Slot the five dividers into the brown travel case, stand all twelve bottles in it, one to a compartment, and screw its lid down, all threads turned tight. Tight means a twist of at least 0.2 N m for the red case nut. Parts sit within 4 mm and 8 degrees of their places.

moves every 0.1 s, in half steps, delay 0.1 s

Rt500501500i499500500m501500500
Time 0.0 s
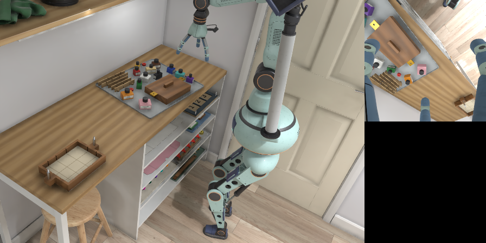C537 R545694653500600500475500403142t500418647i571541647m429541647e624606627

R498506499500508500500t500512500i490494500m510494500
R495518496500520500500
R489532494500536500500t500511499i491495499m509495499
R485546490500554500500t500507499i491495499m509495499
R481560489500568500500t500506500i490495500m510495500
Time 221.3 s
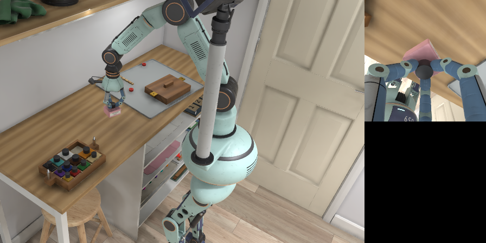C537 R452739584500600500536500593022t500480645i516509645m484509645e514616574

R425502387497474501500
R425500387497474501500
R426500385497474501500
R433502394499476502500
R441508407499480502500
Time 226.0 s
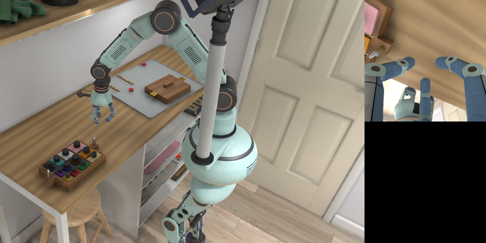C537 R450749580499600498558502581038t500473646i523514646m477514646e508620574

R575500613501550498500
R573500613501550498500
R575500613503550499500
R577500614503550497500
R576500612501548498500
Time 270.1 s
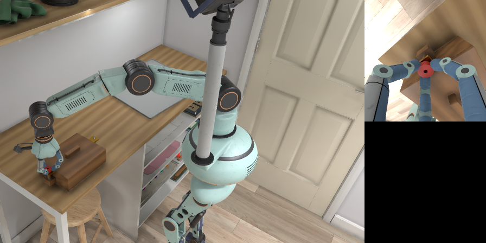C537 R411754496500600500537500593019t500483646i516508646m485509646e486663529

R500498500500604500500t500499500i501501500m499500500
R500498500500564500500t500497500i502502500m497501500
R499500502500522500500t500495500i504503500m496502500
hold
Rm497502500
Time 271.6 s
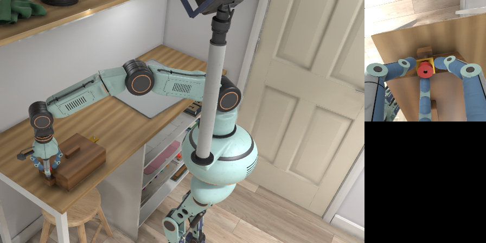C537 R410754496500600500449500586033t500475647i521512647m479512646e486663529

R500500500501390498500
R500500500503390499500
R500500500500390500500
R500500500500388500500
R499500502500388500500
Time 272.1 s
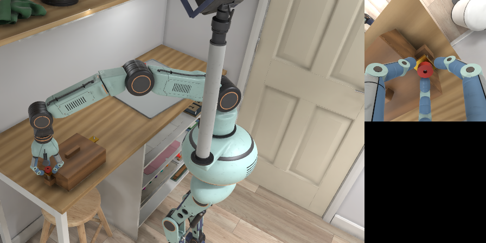C537 R410754496500600500400500499033t500475647i521512647m479512646e486663529

R500500500500388500500
R500500500500388500500
R500500500500388500500
R500500500500388500500
R500500500502388501500
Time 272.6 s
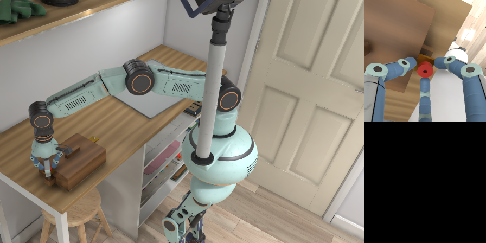C537 R410754496500600500452500412033t500475647i521512647m479512646e486663529

R500500500502388501500
R500500500501388498500
R500500500501388498500
R500500500500388500500
R500500500500390500500
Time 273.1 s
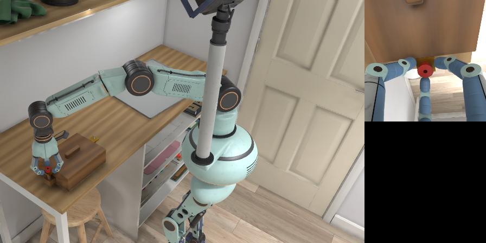C537 R410754496500600500554500416033t500475647i521512647m479512646e486663529

R500500500500390500500
R500500500500388500500t500505500i496498500m504498500
R500500500500390500500m508496500
R500500500500396500500t500505500i496497500m503498500
R500500500500436500500t500505500i496497500m504498500
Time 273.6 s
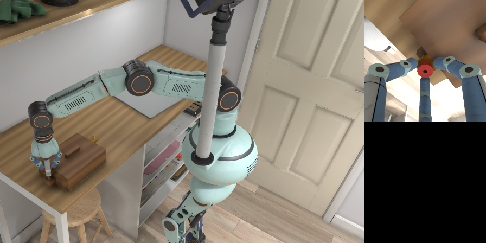C537 R410754496501600500600499505026t500479647i519511647m482510646e486663529

R500500500t500505500i496497500m499501500
Rt500505498i493496497m507496497
R500500500500500500500t500515492i481489488m520489488
Rt500520488i474485482m527485482
Rt500519489i476486484m524486484
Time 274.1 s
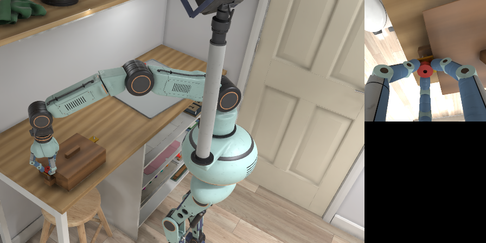C537 R410754496501600500597499524019t500483646i515509646m485509646e486663529

Ri476486484m524486484
Rt500519489i475485483m525485483
Rt500520489i475484482m526484482
R501496498
hold
Rt500516491i479487486m521487486
Rt500519490i476485483m524485484
Rt500521488i473483480m527484481
R500498500499524502500t500524485i470482476m530482477
R500498500499570502500
R500496500500602500500t500522488i473483480m526482481
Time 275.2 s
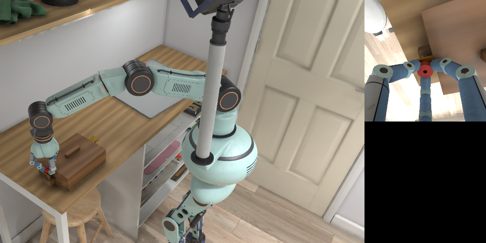C537 R411754496500600500600500509018t500483646i515509646m486510645e486663529

R500496500500610500500t500518490i477486484m520484485
R500498500500610500500t500521488i474484481m523482482
R500498500500612500500t500523486i471483478m526481479
R500498500500614500500t500525485i470482476m528480477
R500498500500612500500
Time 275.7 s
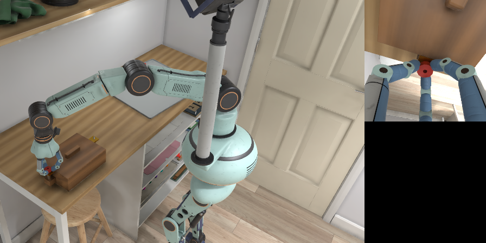C537 R410754496500600500557500418018t500483646i515509646m486509645e486663529

R500496500500610500500
R502496501500612500500
R502496501499610502500
R502496501499612502500
R502496501500612500500
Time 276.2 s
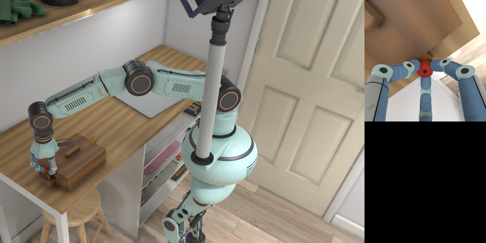C537 R410754496500600500457500410018t500483646i515509645m486509645e486663529

R500498500498612499500
R502498501498612499500m528479477
R502496501500610500500
R502496501500596500500
R503496499500570500500
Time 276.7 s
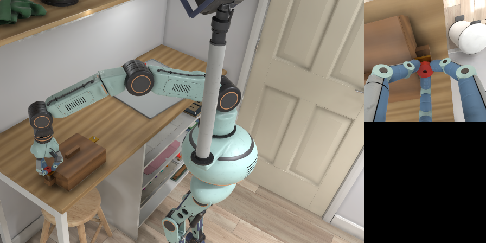C537 R410754496500600500400500492018t500483646i514509645m486509645e486663529

R503496499500552500500
R501496498499546502500
R501496498499544502500t500525484i471481476m527478476
R503496499500546500500
R501496498500546500500
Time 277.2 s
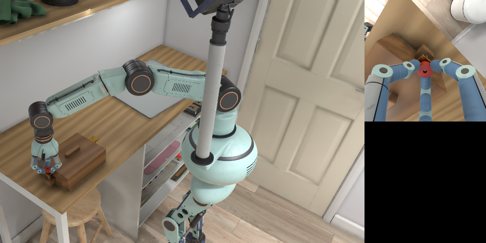C537 R410755496500600500408500540018t500483646i515509645m486509645e486663529

R501496498500546500500
R503496499500546500500
R501496498500546500500
R501496498500546500500
R501496498499544502500
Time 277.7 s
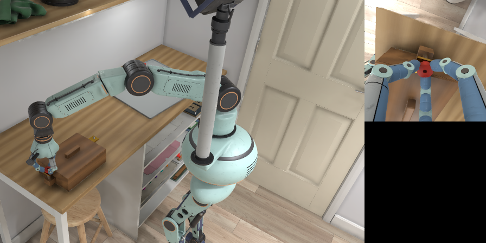C537 R410755496500600500434500575018t500483645i515508645m486509645e486664529

R501496498499546502500
R501496498500546500500t500526484i471482477m526477477
R501496498500546500500
R501496498500546500500
R501496498500538500500
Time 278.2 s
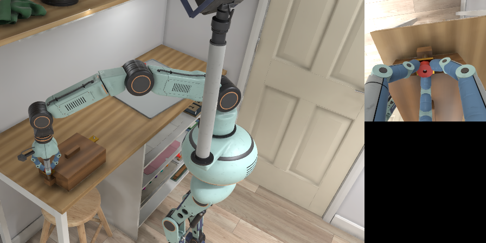C537 R411755496500600500476500597018t500483645i516507645m487509645e486663529

R499496497499526502500
R499496497499518502500i469484477m524475477
R499496497500516500500
R499496497500516500500
R499496497500516500500i468486477m524474477
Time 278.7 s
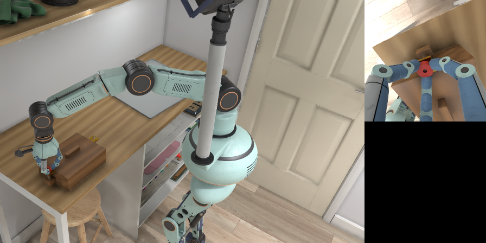C537 R411755496500600500494500600018t500483645i516507645m488510645e486663529

R499496497500516500500
R499496497499516502500
R499496497499516502500m523473476
R500500500501494498500
hold
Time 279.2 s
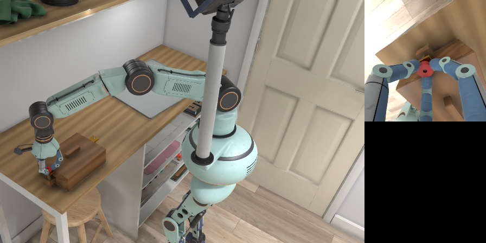C537 R411755496500600500506500600018t500483645i516507645m488510645e486663529

R500500500500496500500t501526484i469486478m523472477
hold
hold
R501500498500508500500
R501500498500514500500
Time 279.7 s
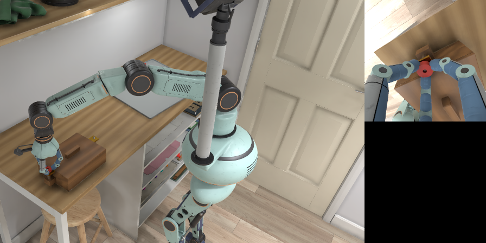C537 R411755496500600500502500600018t500482646i515508645m487509645e486663529

R501500498500510500500
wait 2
Rt500514493i483493491m514485490
R500498500t500499500i499500500m501500500
Rt500498500i502501500m498501500
Rt500496500i503502500m496501500
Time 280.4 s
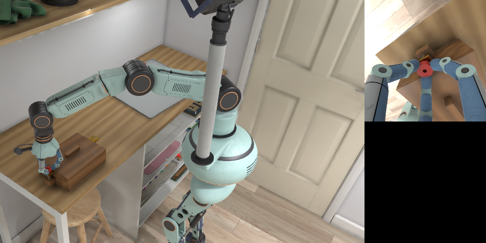C537 R411754496500600500507500600020t500481646i517508646m487511646e486663529

R501500498500502500500t500497500
Rm497500500
R500500500i501501500
hold
Rt500499500i502502500m497501500
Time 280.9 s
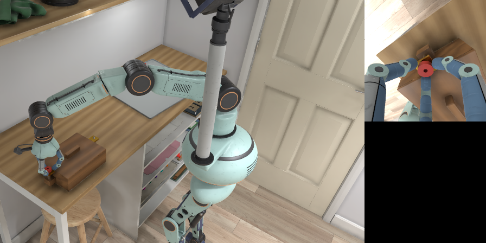C537 R411754496500600500508500600028t500477646i520510646m482512646e486663529

hold
Rt500498501i502502501m497501501
Rm498501501
Rm498500501
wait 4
R500480500t500499500i501501500m499501500
R500460500
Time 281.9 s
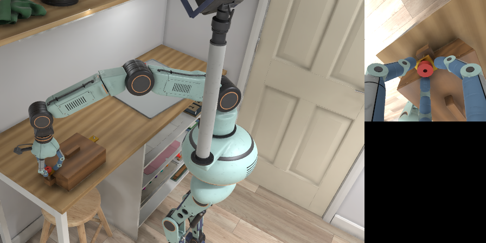C537 R411753496500600500508500600034t500475647i522512647m479512647e486662529

R500454500
R500460500
R500476500
hold
hold
